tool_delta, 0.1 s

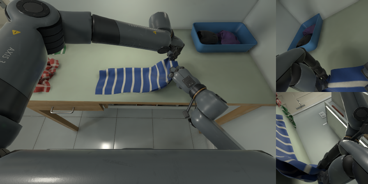R 161 474 356, -10 69 71, -61 -61 50, 0, tips 14 42 122, 24 52 125, 6 56 126, -13 48 121. L 173 466 467, -1 100 0, -85 -1 -52, 0, tips 17 -40 123, 24 -53 125, 6 -50 125, -13 -48 121. Base. Head 0 60. Camera 1371, 0 87 50, 100 0 0

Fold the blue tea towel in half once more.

R509518493499498485501t506525488i499483492m500489495r500500500 L490516488501500510500t504473487i499517492m500509495r500500500 B500500500
